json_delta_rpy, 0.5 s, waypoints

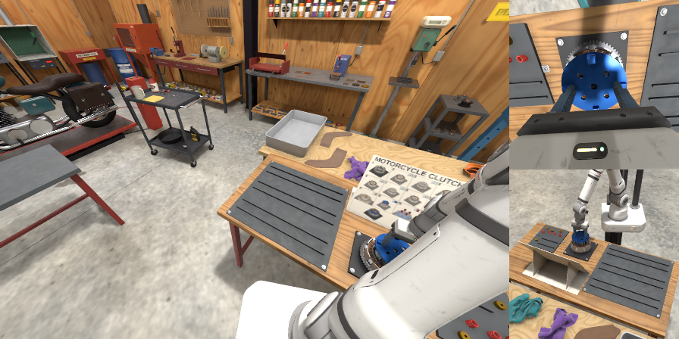R 335 -285 983, -1 0 -100, 38 93 -1, 72. Base. Camera 5 164 1584, 73 12 -68, 17 -99 0

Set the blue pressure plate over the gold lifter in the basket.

{"arm": {"position": {"x": 0.9, "y": -0.5, "z": -40.5}, "grip": 0.69}, "base": {"forward": 0.1, "left": 0.0, "turn_left": 0.0}}
